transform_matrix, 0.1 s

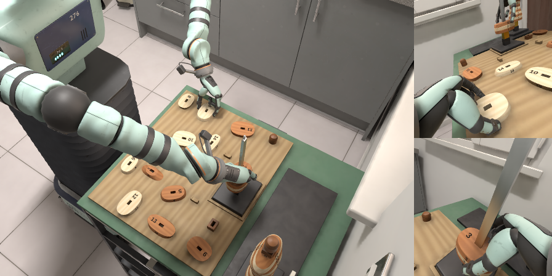R 657 1 124, -13 44 -89, 96 27 -1, 45, tips 12 0 105, 13 78 105, 5 36 62. L 418 204 26, 2 -46 -89, -100 -3 0, 30, tips 13 -8 104, 13 -66 105, 5 -36 59. Base. Camera 856 -448 983, -32 48 -82, 83 55 -1
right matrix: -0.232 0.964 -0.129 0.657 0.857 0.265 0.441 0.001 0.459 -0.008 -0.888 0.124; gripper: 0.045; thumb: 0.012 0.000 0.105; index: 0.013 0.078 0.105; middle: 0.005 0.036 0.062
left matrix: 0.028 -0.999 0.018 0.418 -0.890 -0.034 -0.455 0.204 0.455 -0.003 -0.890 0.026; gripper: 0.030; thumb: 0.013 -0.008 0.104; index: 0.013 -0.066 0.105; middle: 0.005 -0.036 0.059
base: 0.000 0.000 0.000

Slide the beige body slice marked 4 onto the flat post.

right matrix: -0.228 0.965 -0.127 0.656 0.859 0.261 0.441 -0.015 0.459 -0.009 -0.888 0.129; index: 0.013 0.079 0.105
left matrix: 0.028 -0.999 0.018 0.425 -0.890 -0.033 -0.455 0.201 0.456 -0.004 -0.890 0.043; gripper: 0.015; thumb: 0.014 -0.026 0.103; index: 0.015 -0.049 0.102; middle: 0.005 -0.036 0.057
